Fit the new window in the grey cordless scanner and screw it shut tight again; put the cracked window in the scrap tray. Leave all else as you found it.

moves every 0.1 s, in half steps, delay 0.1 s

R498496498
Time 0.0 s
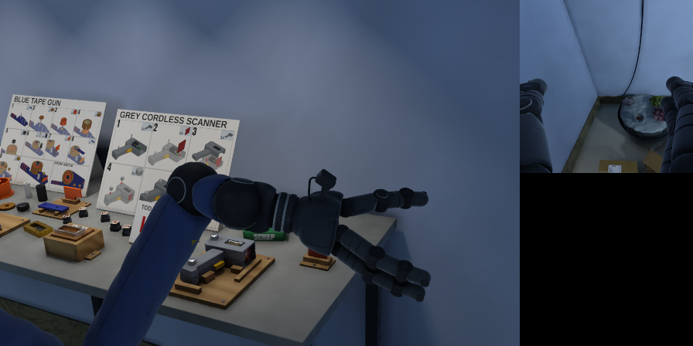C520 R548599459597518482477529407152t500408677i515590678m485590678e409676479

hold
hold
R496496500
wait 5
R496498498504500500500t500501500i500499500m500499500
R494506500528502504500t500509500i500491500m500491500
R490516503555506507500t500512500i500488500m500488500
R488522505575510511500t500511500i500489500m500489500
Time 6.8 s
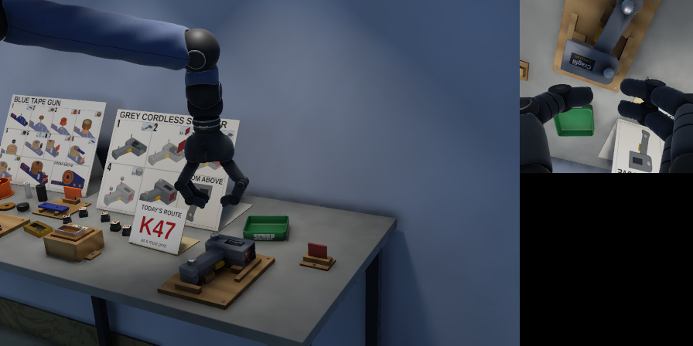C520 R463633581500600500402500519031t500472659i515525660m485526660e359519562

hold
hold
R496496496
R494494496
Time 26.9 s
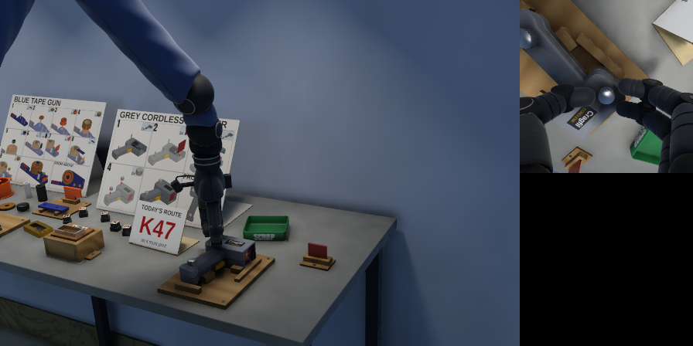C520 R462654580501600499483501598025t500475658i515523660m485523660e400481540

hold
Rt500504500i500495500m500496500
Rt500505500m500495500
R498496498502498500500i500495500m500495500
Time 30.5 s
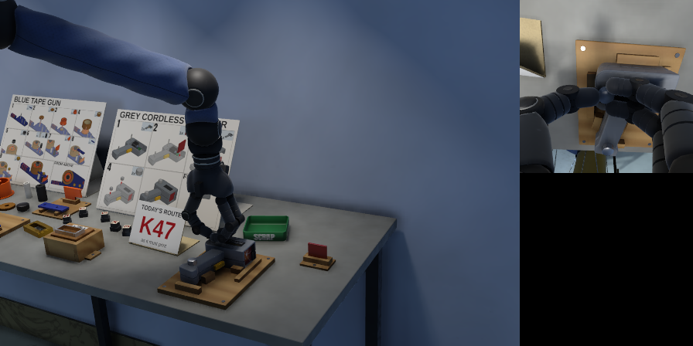C520 R462654580501600500593499462006t500481658i515509660m485510660e362522564

R498498496498400500500t500506497i500494497m500497499
R498498496498400500500e501536510
R500498496500400500500
R500498496500400502500
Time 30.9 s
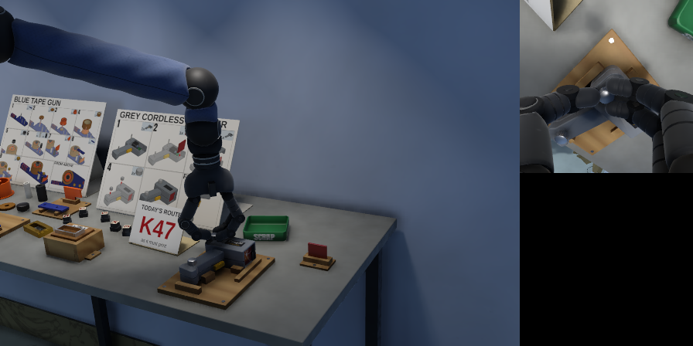C520 R462654580502600500594499534005t500481658i515509660m485510660e359529566

R500498496500400502500e505538510
R500500498500420500500
R500498496500458500500
hold
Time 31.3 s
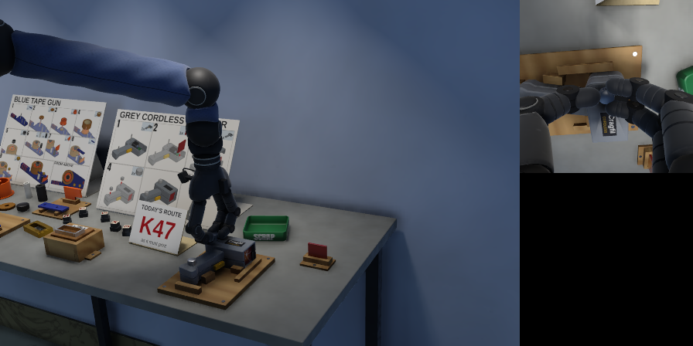C520 R462654580501600500556499583005t500481658i515509660m485510660e358536567

hold
R500496498t500504498i500495498e512488499
R498496498500504500500t500502499i500498499m500499499e514478497
R498494498500510500500t500499500i500501500m500501500e516470495
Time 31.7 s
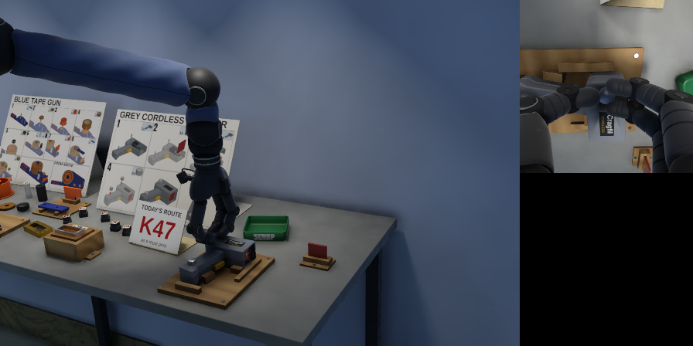C520 R462654580501600500554500584005t500481658i515509660m485510660e358535567

R498492498500520500500t500498500i500502500m500502500e516468493
R498492498500552500500t500497500i500503500m500503500e518468493
R498492496502584500500t500496500i500504500m500504500e518470493
R498494496502600500500t500492500i500514499m500513499e520468493
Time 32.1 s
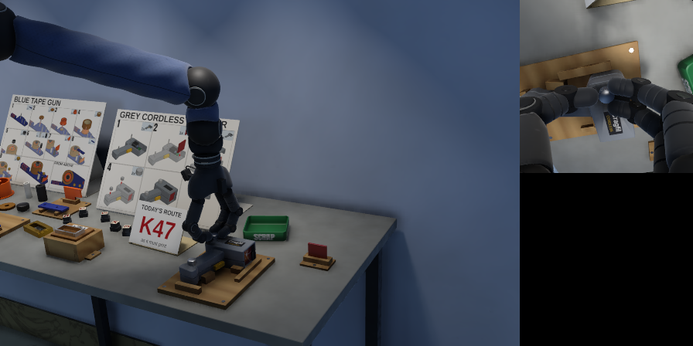C520 R462653580500600500575500566011t500479658i515511660m485513661e360528565

R500496498500602500500t500496500i500515499
R498496498500598500500t500499500i500511499m500508499
R498496498500592500500t500502500i500503500m500502500e510492499
R498496498500590500500
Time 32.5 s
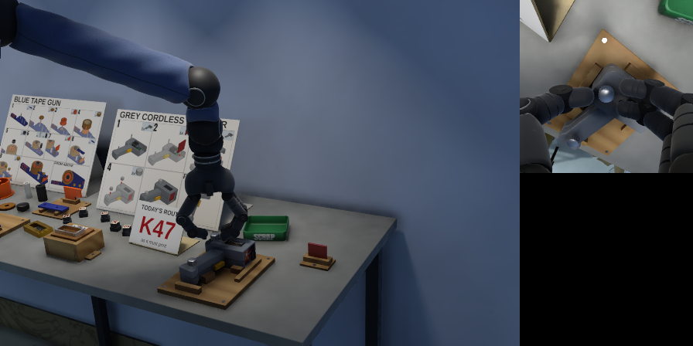C520 R462653580500600500600500500028t500474658i515525659m485524660e363521563

R500496500500594500500
R500496498502598500500e523470490
R498496496502602498500
R498496496500602498500e525468488
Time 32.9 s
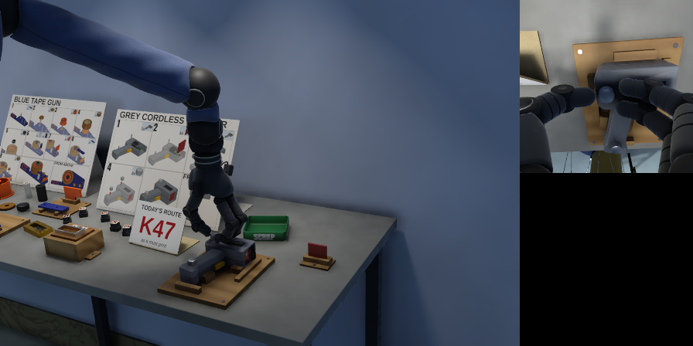C520 R462653580500600500576500435026t500475658i515524660m485523660e366516562

R496496500500602500500
R498496500502602500500
R498496498500602500500e531472488
R498496498500602500500
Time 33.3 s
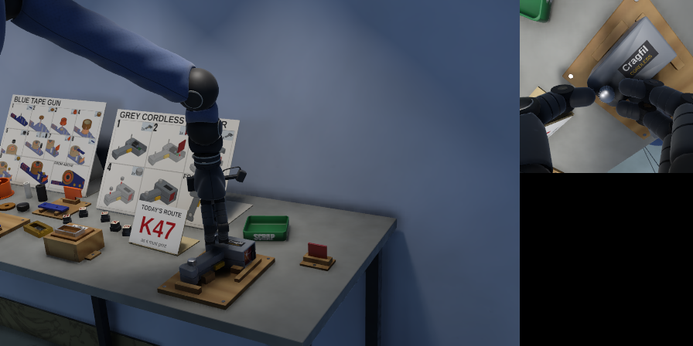C520 R462653580501600500510500401026t500475658i515524660m485523660e370508559

R500496498500602500500e535466484
R498496496500600500500
R498496496502602500500
R498496498502602498500e537470484
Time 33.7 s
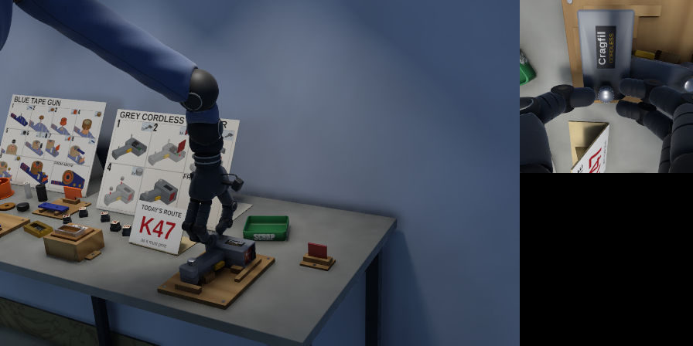C520 R462653580500600500440500420026t500475658i515524660m485523660e376500555

R498496498500602500500
R500496498500602500500
R500496498500602500500
R498498498500602500500e545476479
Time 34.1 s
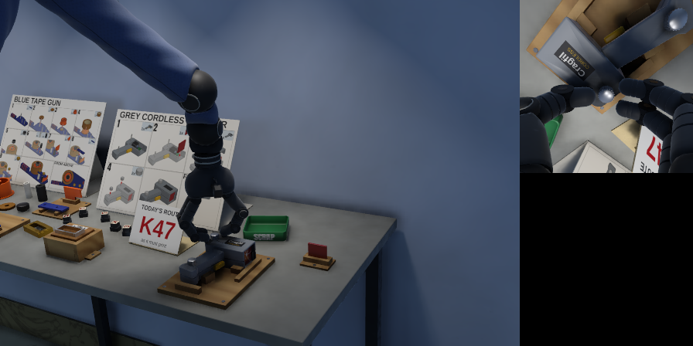C520 R462653580500600500401500483026t500475658i515524660m485523660e383492550

R498498498500588500500
R498500498500564500500
R498500498500538498500
R498498498500516498500
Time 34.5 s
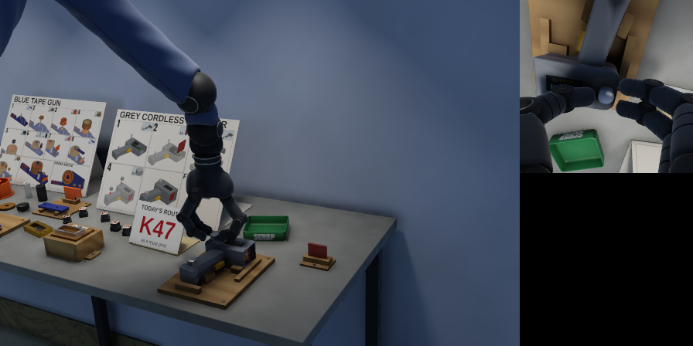C520 R462654580500600500408500540026t500475658i515524660m485523660e390487546

hold
hold
hold
Rt500506500i500496500m500495500
R498496498500498500500
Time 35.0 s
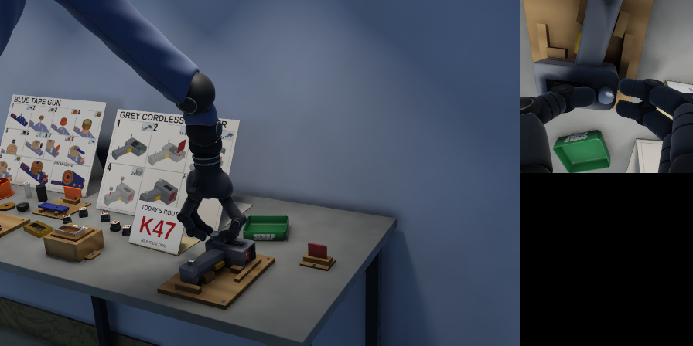C520 R462654580501600500410501543026t500475658i515524660m485523660e390486546

Ri500496500m500495500
R498498498t500498500i500496500m500495500
R498498498502498500500i500496501m500495500
Ri500496501m500495500
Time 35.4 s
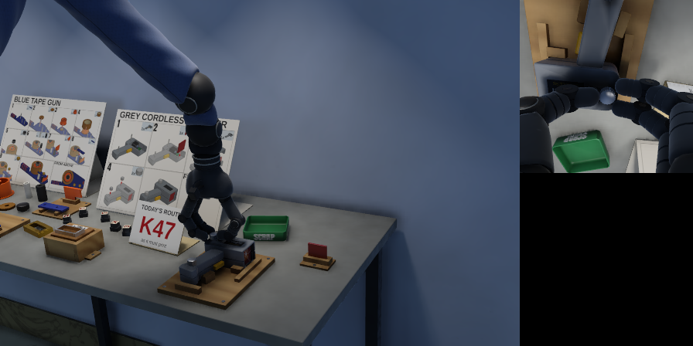C520 R462654580501600500409501542016t500479659i515519660m485517660e390486546

R500496498500498500500i500495500m500495500
Ri500495500m500495500
Ri500495500m500495500
R498496498500496500500i500495500m500500499
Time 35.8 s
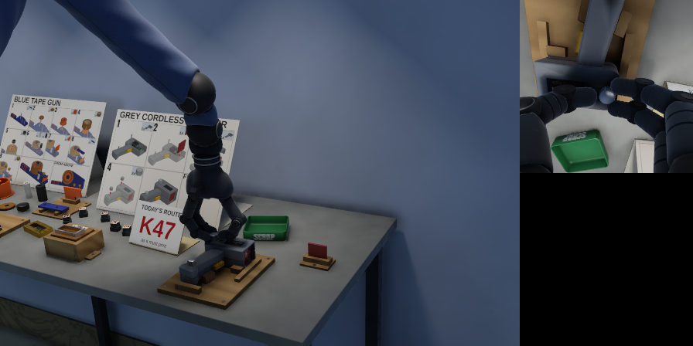C520 R462654580501600500409501541013t500477659i515513660m485512660e390487546

R498496498500486500500i500495500m500501500
R498496496500470500500t500502500i500499500m500499500
R500498496500440498500t500504499i500499499m500497500e487524519
R500498498500412498500t500506498i500498498m500495499
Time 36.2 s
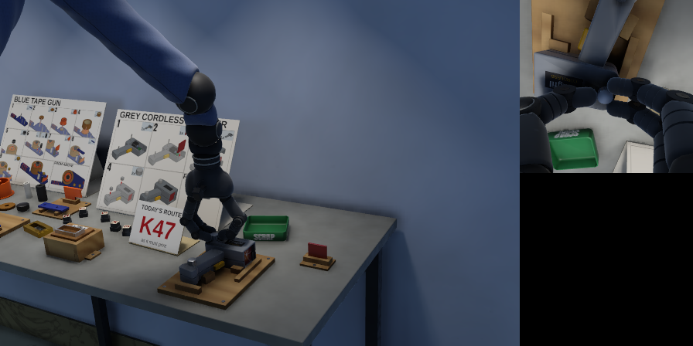C520 R462654580501600500403501525010t500478659i515510661m485511660e389488547

R500496498500400500500t500506498m500496498
R498496498498396500500t500505498i500496497m500496498
R500496498498396500500e474544526
R500498496500396500500t500506498i500494498m500495498
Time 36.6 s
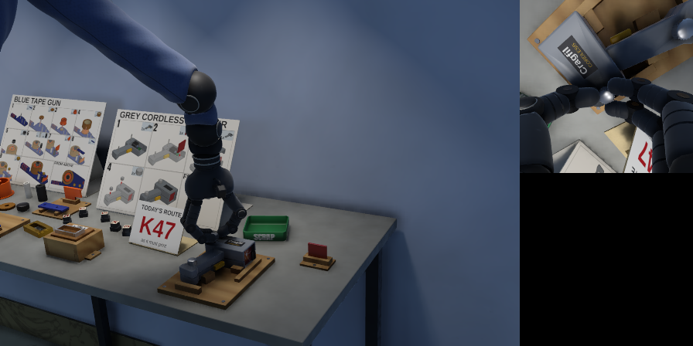C520 R462654580501600500411501454006t500481658i515510660m485509660e381494552

R500496496500396500500
R498496496498396500500e479544523
R498498498498396500500
R500498496500396500500
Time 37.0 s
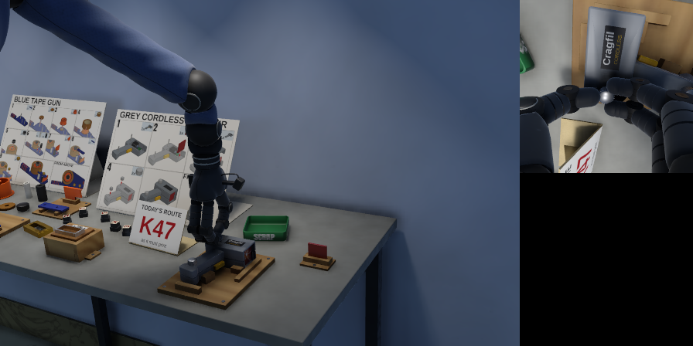C520 R462654580501600499468500405005t500481659i515509660m485508660e374502556

R500498496500396500500e483546521
R498498498500400500500
R500498498498400500500
R500498498498400500500e489544517
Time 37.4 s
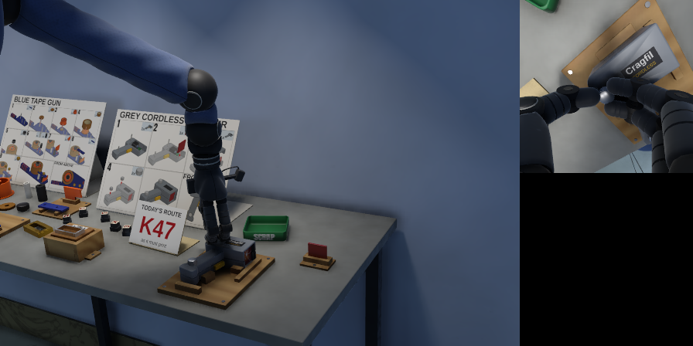C520 R462654580501600500542499409005t500481659i515509660m485508660e368510560

R498498498500400500500
R500498498500400500500
R498498498498400500500e493542514
R498498498498400500500
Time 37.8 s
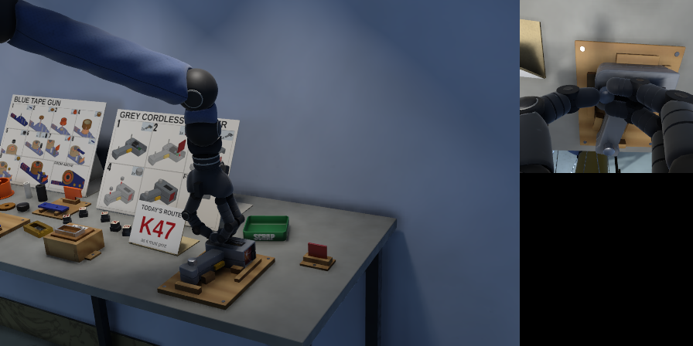C520 R462654580502600500592498461005t500481659i515509660m485508660e363519563

R500498498500402500500
R500498496500402500500e497540512
R500498496498400500500
R498498496498400500500
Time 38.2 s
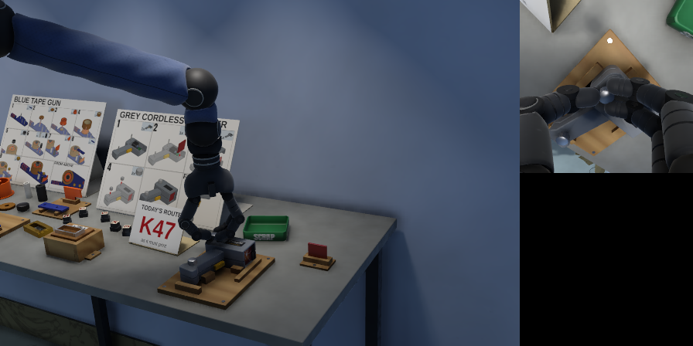C520 R462654580502600500595498532005t500481659i515509660m485508660e360526565

R500498498498400500500e501538510
R498498498500416500500
R500496498500454500500
R498494496
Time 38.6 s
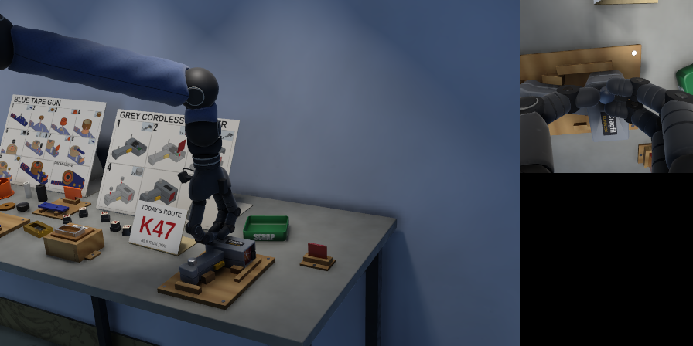C520 R462654580502600500556499583005t500481659i515509660m485508660e358533566

R498492496t500505498i500496498
R498490498t500504498i500497498m500496498
R500486498e514482497
R500486498e518474495
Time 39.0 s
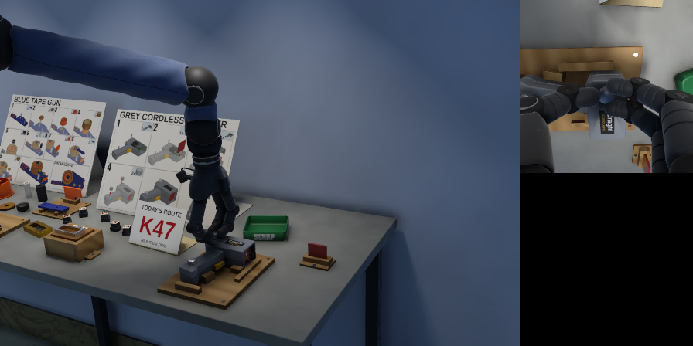C520 R462653580502600500554499584005t500481659i515509660m485508660e357533566

hold
R498494498500500500500
R498496498
hold
R498488496500502500500
